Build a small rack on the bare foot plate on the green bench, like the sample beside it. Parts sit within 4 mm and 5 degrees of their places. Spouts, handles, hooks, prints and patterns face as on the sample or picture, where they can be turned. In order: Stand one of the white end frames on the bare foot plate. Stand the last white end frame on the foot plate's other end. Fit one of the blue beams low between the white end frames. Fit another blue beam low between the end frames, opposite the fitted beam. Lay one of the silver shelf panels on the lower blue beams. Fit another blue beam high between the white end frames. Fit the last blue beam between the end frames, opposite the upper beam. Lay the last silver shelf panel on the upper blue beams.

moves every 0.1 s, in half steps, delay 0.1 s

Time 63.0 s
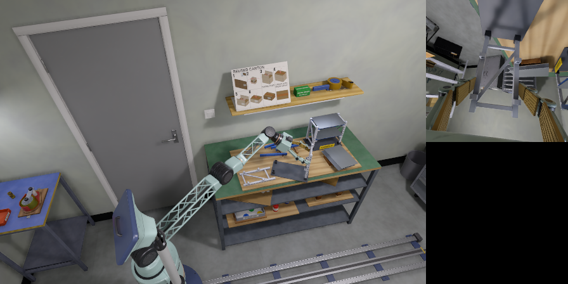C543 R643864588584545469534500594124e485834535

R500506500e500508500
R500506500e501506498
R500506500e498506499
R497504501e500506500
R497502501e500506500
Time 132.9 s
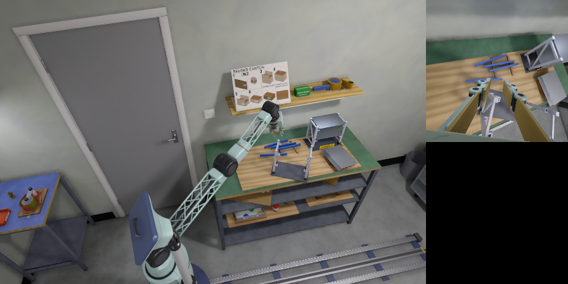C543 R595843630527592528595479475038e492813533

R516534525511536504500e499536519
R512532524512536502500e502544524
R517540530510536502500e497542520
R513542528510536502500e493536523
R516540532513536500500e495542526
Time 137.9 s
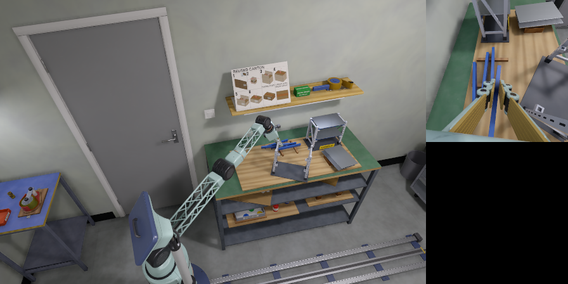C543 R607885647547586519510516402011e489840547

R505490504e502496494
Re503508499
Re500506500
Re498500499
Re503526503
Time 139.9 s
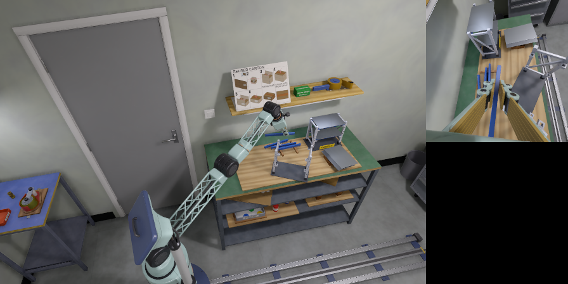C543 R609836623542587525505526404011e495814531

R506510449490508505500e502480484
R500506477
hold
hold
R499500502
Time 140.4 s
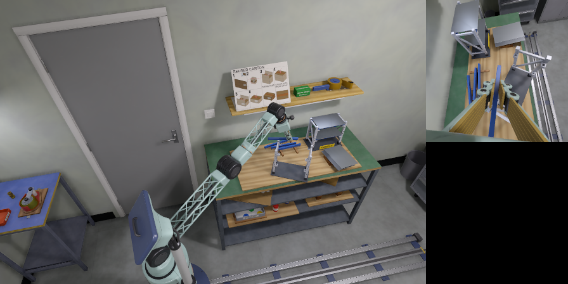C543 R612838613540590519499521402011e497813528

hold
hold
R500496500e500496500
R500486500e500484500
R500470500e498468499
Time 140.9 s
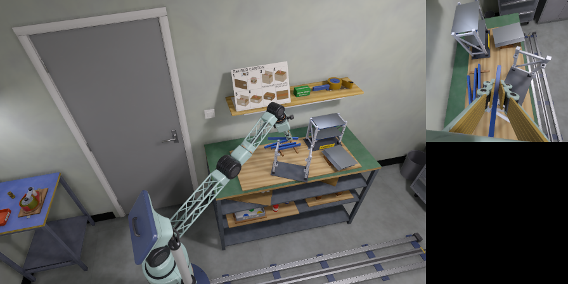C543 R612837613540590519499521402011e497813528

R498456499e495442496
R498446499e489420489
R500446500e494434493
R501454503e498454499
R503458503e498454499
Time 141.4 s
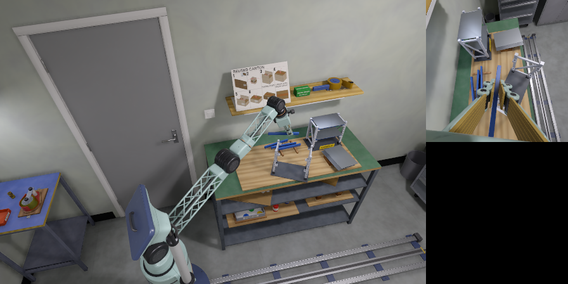C543 R612824613540590519499521402011e495798527

R500452500e498454499
R500452500e500456500
R502458501e500458500
R500462500e503468503
R500470500e511500511
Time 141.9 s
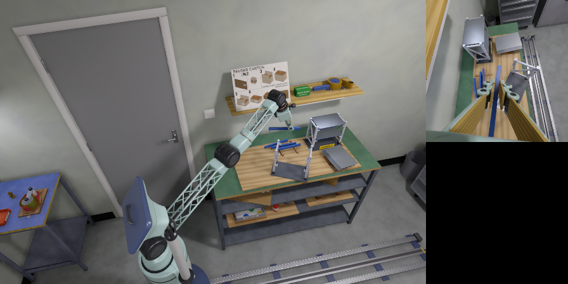C543 R612812613540590519499521402011e496785527

R502490501e510512508
R500504500e503504503
Re498496499
hold
hold
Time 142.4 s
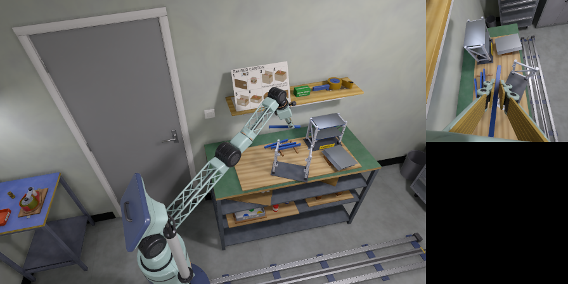C543 R612810613540590519499521402011e497786528

hold
B507495500
B519487500
B531480500
B535477500
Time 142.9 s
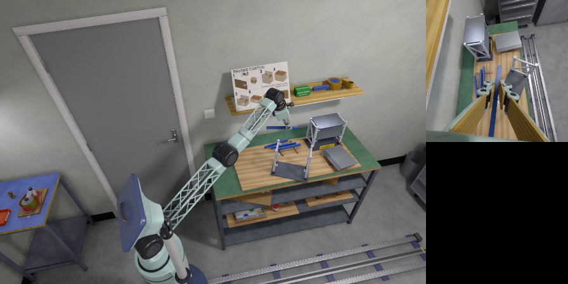C543 R606810612539590519499521402011e493784527

B530480500
B517489500
hold
hold
hold
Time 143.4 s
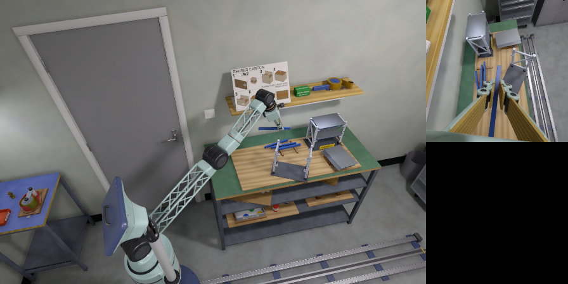C543 R594810610541590518499520402011e478787526

hold
hold
hold
hold
hold
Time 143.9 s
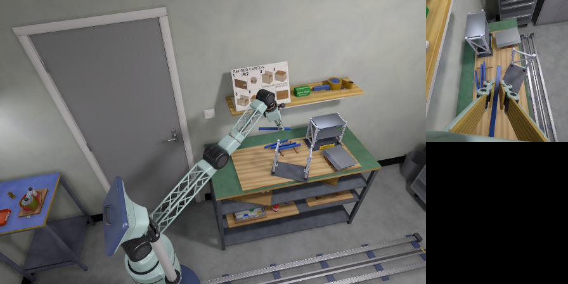C543 R594810610540590519499521402011e479785525

hold
R507512481496502500500
R519528460490504503500
R532552444488506504500e516506485
R533558429486508503500e527536491
R543576431483510504500e528546487
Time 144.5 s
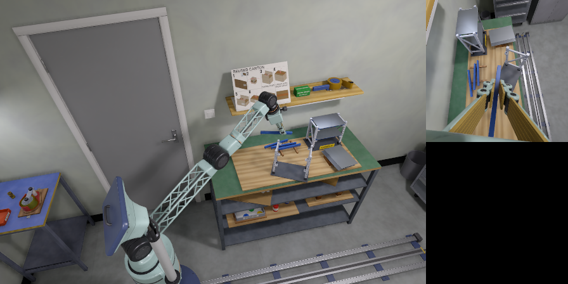C543 R597815603539591512497515401011e481786524

R537580424482510504500e523532489
R534574432484510503500e520542493
R534592438482512502500
R530596449483512500500
R525596462484512498500
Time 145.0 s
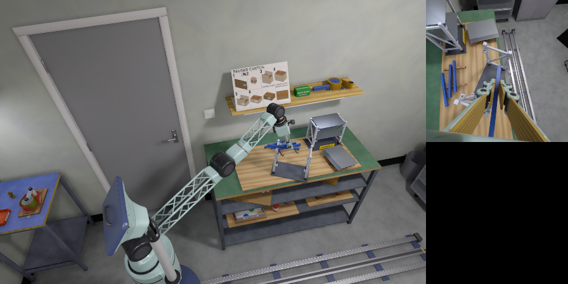C543 R609840583537593495486500401011e490805521

R528608472484512496500
R527596478486512493500
R534586489491508490500
R524566488491506490500e496500509
R527556495495506490500e497484503
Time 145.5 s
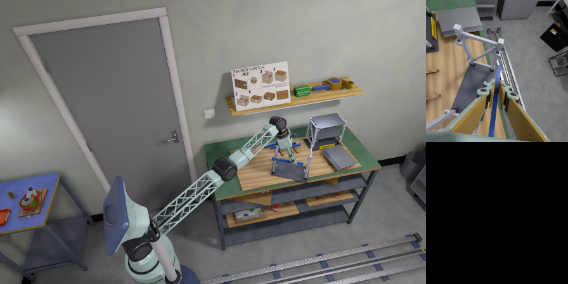C543 R615863576539590481477489403011e490813523

R523546496496504492500e499490504
R522540498498502493500e501510503
R513526499
R506506500499500497500
hold
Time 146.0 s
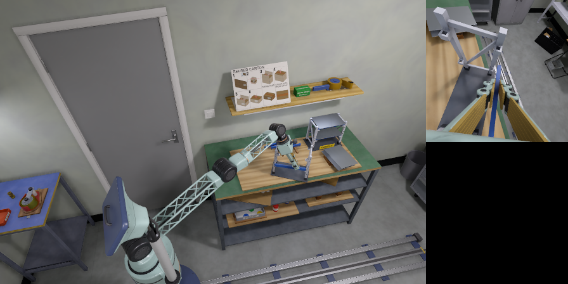C543 R621876575544587476472487405011e490814524

hold
R503500510503500499500e497488497
R507500520508498496500e500484500
R509500521510498497500e501492498
R511504517508498496500e503496497
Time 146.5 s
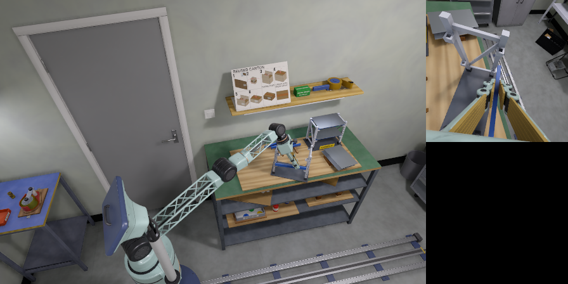C543 R621875577545586478473490404011e490814524

R511496511507502498500e502494494
R509498505507504498500e502496494
R507500503507508498500e500494494
R503506503508510496500e501496498
R500498504505508498500
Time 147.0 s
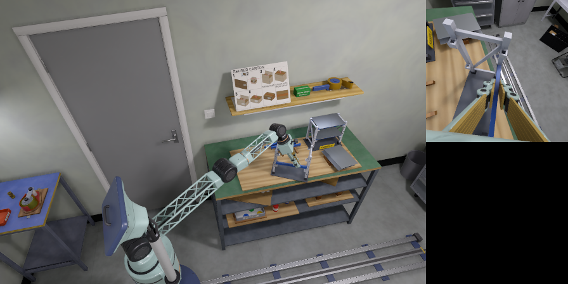C543 R624876579546587482470497405011e491814523

R499502504503504499500
Re498496499
R498500499500502500500
hold
R500504500500500500500
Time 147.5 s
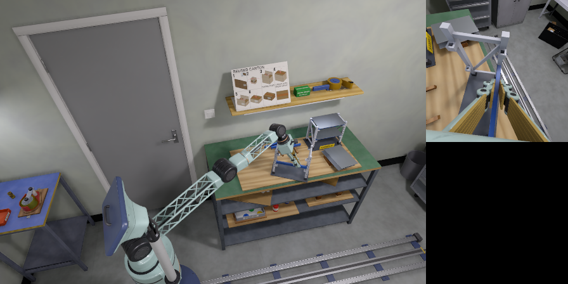C543 R624875580547587483465500406011e491815524

hold
R499496502
hold
R500500500
R499500502
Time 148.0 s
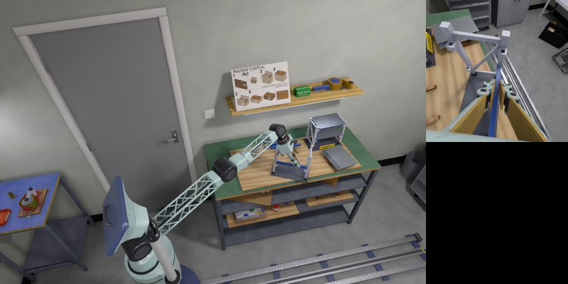C543 R624876580547587483465500406011e490814524

R499502502
hold
hold
hold
R498500499
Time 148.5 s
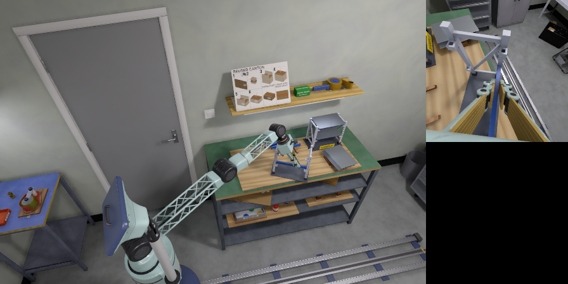C543 R624876580547587483465500406011e490815524

R498502499
hold
hold
hold
hold
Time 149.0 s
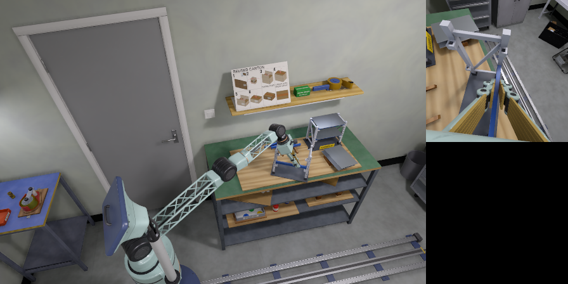C543 R623877580547587483465500406011e490813524

hold
R500502500
Re502512501
R500504500
R500506500e500510500
R500504500e500512500
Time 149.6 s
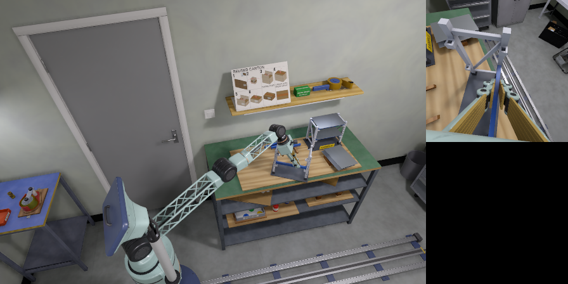C543 R624877580547587483465500406011e490814524

R500510500e500512500
R499508497e502508501
R500508500e500508500
R500508500e502510501
R500506500e500508500
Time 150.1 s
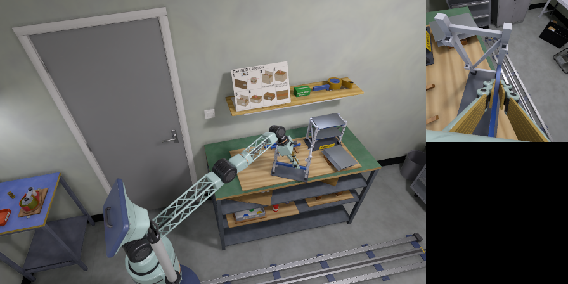C543 R624880580547587483465500406011e490817524

R498506499e502504501
R498506499e502504501
hold
R502502501
hold
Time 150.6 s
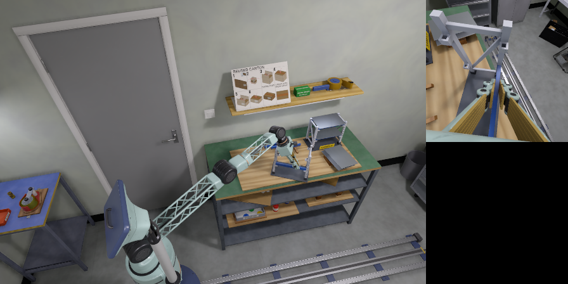C543 R623881580547587483465500406011e490818523

hold
hold
R500502500500500500520
hold
hold
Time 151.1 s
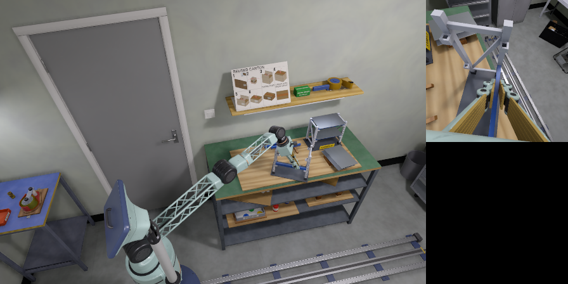C543 R623881580547587483465500406011e490818524

hold
hold
hold
R500488500
R500468500499500497500
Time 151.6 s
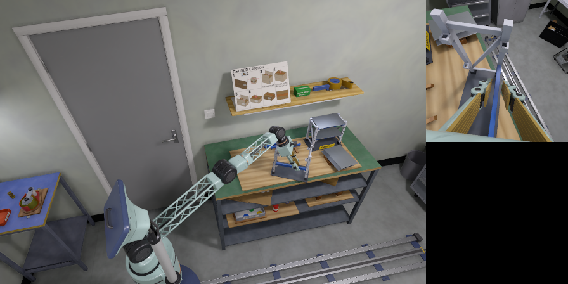C543 R623881580547587483465500406031e490818523

R496448509500498496500
R493434525502494494500
R491438548503488493500
R486452572505484493500
R483464592507480492500
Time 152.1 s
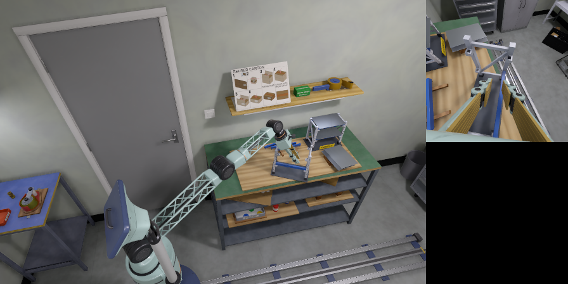C543 R622866588552584487472503404031e487810525

R483470596507478492500
R481460596508478490500
R484466599508478490500
R482466594508478490500
R483470590508478490500
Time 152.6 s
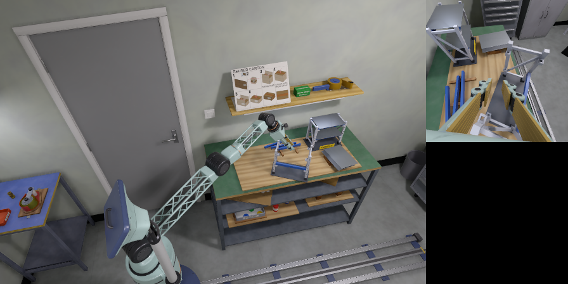C543 R616857613559581502491509401031e481809532

R485476574507482492500
R490484556507488494500
R496492533505492498500
R501496515
hold
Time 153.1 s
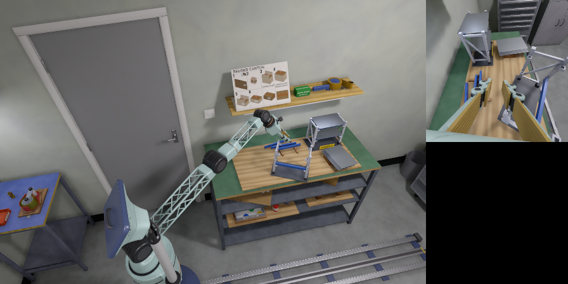C543 R612852627562578512503513401031e476807536

hold
hold
hold
B499501500
B493505500
B482512500
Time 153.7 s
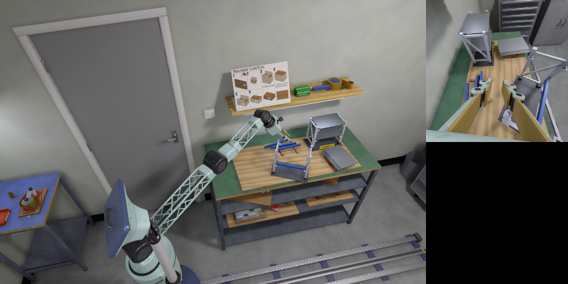C543 R613852628562578513504514401031e477808536

R502504501500500500500 B469520501
B459527501
B454531501
B453531501
B455530501
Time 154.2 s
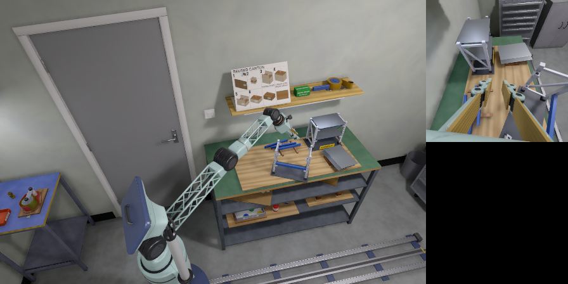C543 R633852631562577513504514401031e497806539

B461526501
B471519500
B484511500
B495504500
hold
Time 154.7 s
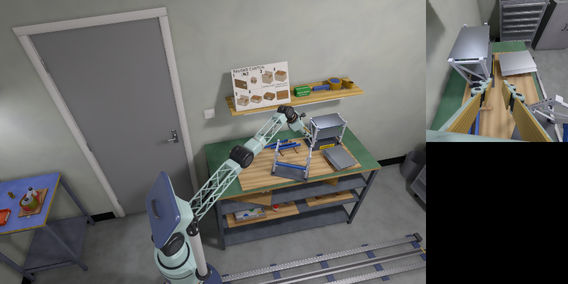C543 R655853635562578513504514401031e519807543

hold
hold
hold
hold
hold
R500506500e500506500
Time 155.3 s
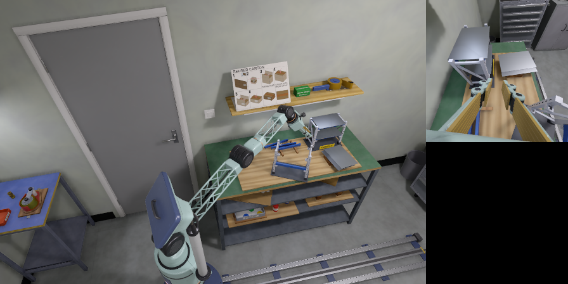C543 R654852635562577514504514401031e518806543

R500520500e500520500
R500538500e500536500
R500548500e498538499
R500554500e497530497
R500550500e497530497
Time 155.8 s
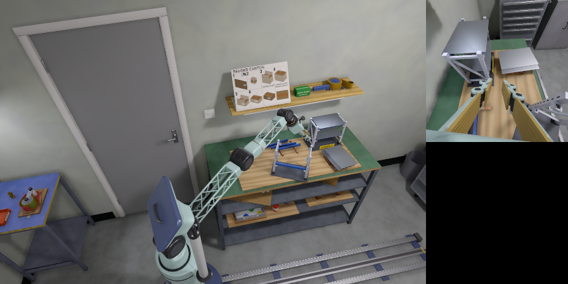C543 R654861635562577513504514401031e518813543

R500548500e498538499
R500544500e500544500
R500542500e500546500
R500538500e502552501
R500526500e503558503
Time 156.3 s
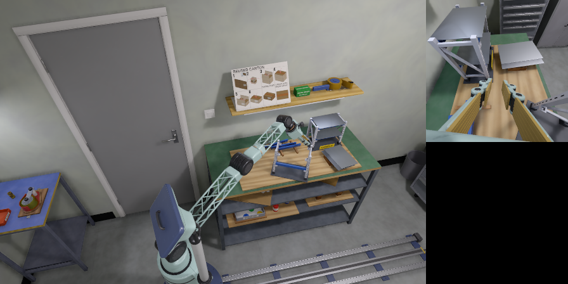C543 R655874635562577514504514401031e518824542

R500512500
hold
hold
hold
hold
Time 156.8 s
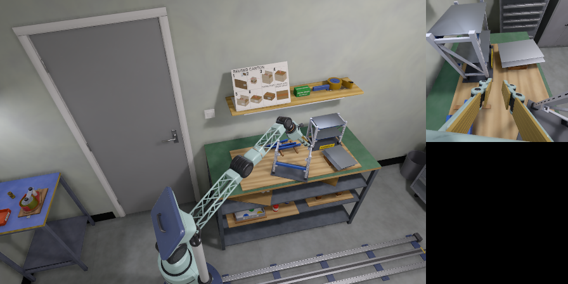C543 R655877635562577514504514401031e518831543

R488498521501496498500
R474498546501492498500
R461500571501488496500
R458514585504486495500
R454522588504482495500
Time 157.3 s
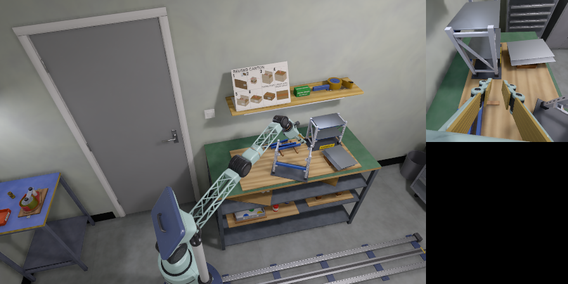C543 R648878646562576518511515402031e516833546

R456538590501480496500
R458560585501482498500
R452562578499484497500
R444548569497486497500
R443548562496488499500
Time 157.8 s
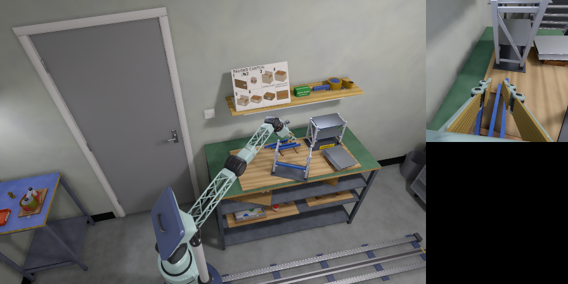C543 R635889668561575527526513404031e509841555

R452530544496490499500
R466516528496494500500
R482510515e493524506
Re496498499
hold
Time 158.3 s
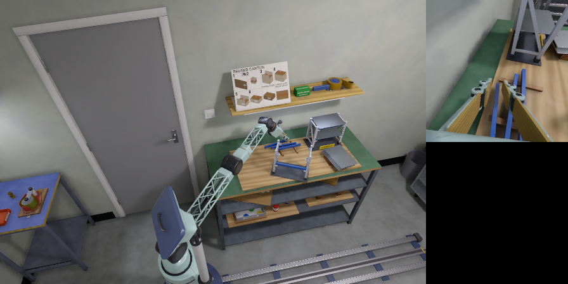C543 R625895677560575528532510406031e503844560

hold
R492514493498500506500
R483522487498500510500
R477532487498498512500
R472526489495498513500
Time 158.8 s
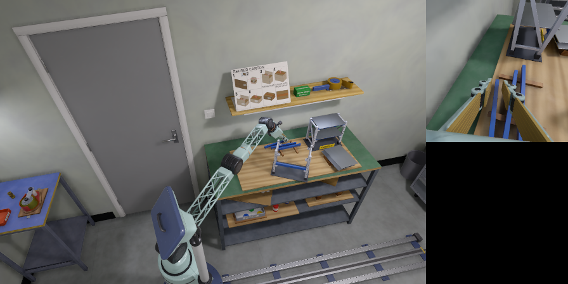C543 R623899676556578527531510406031e503841560

R472530494495498513500
R477524493496500509500
R488504493498500506500
hold
hold
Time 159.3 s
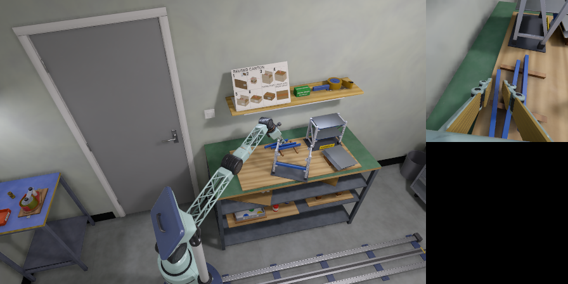C543 R618904675550583526532510406031e504842560

R499496497500500500469
hold
hold
hold
hold
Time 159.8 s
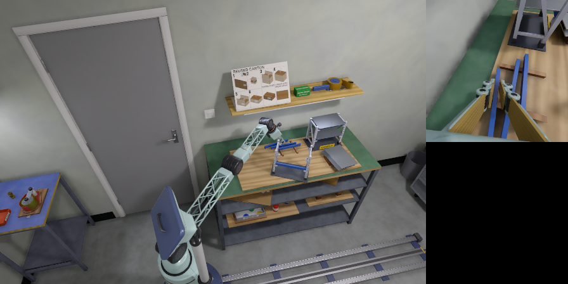C543 R618904674550583525532510406012e504844560

hold
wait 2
R498500499
R500498500
R504486500502500501500
R510474497506502502500
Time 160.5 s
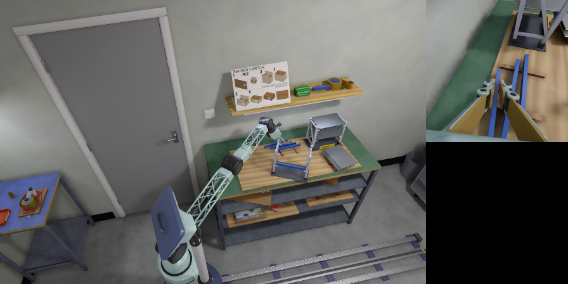C543 R618904674549583526532510406011e504843560

R517466496513506505500e514486486
R528468493516508508500e521496478
R540468485518510509500e528492472
R545448476521512508500e535498475
R541444464514510507500e533510476
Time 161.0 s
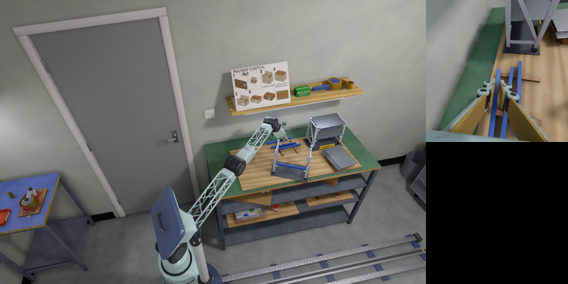C543 R625894671548582532523524406011e508842556

R538450456507508505500e531508480
R537448448503510503500e524502475
R537458446501510503500e522496476
R541472441499512502500
R540484438497516501500
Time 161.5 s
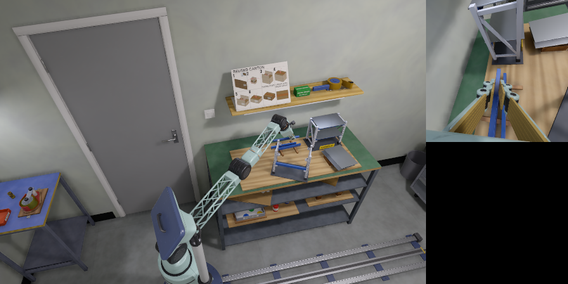C543 R636881659548582533514530406011e516843549

R531498445497516501500
R524510453495514502500
R518514464494512500500
R504502472494508500500
R502514488
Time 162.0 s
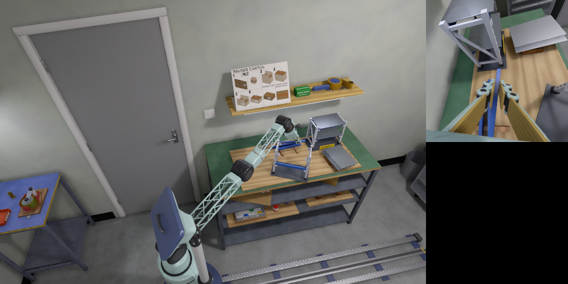C543 R643881646550583525502528404011e520843545

hold
hold
R497502501500502500500
hold
R500502500
